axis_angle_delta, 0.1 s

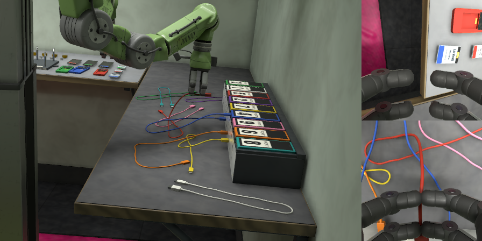R 454 102 117, -4 -5 -100, 11 99 -6, 0, tips 18 -7 131, 18 6 131, -18 6 131, -18 -9 130. L 159 661 127, 7 40 -91, 15 90 40, 15, tips 18 15 130, 18 -16 131, -18 -16 130, -18 16 130. Base. Camera 190 -1385 523, 14 94 -31, 99 -12 8

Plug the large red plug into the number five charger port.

right position: 0.6 -1.1 -3.9; rotation: -0.03 -0.02 -1.00 3.7; thumb: 0.0 2.0 -1.7; index: 0.0 -2.9 -2.6; middle: 0.0 -3.0 -2.7; ring: 0.0 3.0 -2.5
left position: 0.0 0.0 0.0; gripper: 1.5; thumb: 0.0 0.0 0.0; index: 0.0 -0.1 0.0; middle: 0.0 0.0 0.0; ring: 0.0 0.0 0.0
base: 0.0 0.0 0.0
